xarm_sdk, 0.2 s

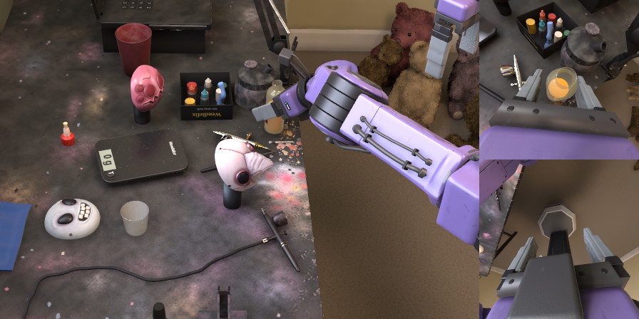R 350 -80 323, 0 0 -100, 0 -100 0, 94. L 688 -31 54, 74 0 -67, 1 -100 0, 64. Camera -109 934 1027, 50 -55 -67, -72 -69 3
right.set_servo_cartesian([349.7, -80.0, 322.9, -180.0, 0.0, 0.0])
right.set_gripper_position(850)
left.set_servo_cartesian([687.8, -31.4, 53.8, 179.7, -48.0, 0.5])
left.set_gripper_position(579)

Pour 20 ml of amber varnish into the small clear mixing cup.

right.set_servo_cartesian([349.6, -79.9, 322.9, -180.0, 0.0, 0.0])
left.set_servo_cartesian([688.3, -31.5, 53.0, 179.6, -48.1, 0.5])
